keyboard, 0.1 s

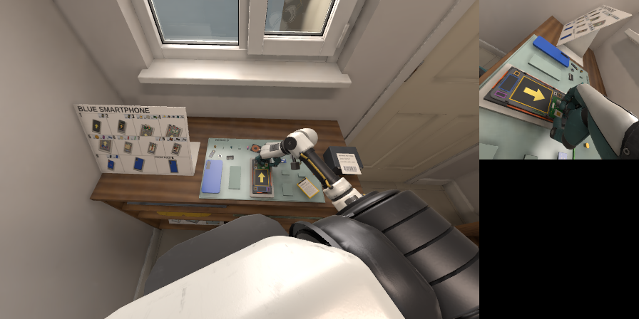R 123 674 396, -1 100 0, -98 -1 22, 8, tips 18 30 106, 18 63 107, 6 43 74, -10 40 66, -22 39 60. Base. Camera 708, 0 85 53, 100 0 0

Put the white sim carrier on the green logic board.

> x7
